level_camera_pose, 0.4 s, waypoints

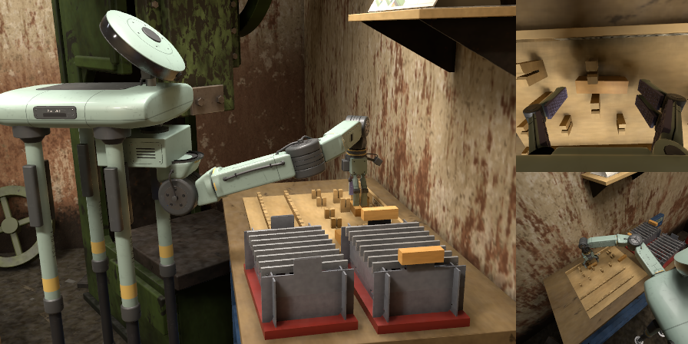R 310 570 1758, 0 100 0, 6 0 -100, 108. Base. Camera 630, -1 26 97, 100 3 0
R578642689500600500506500400108 B500500500

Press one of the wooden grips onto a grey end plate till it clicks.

R577651689500600500505500400108
